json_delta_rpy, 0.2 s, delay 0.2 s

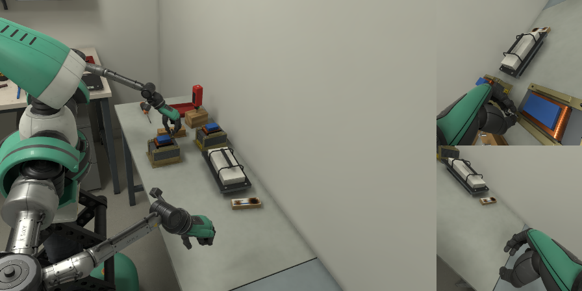R 410 -317 191, 0 0 -100, 95 30 0, 30, tips 15 25 124, 24 69 126, 6 70 125, -10 40 66, -22 39 59. L 446 377 112, 0 0 -100, -94 35 0, 2, tips 15 -38 124, 23 -55 126, 6 -56 125, -10 -40 67, -21 -39 60. Base. Camera 244 -912 1005, 26 76 -59, 96 -26 8

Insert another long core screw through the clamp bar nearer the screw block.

{"left": {"position": {"x": 0.0, "y": -0.6, "z": -0.1}}}
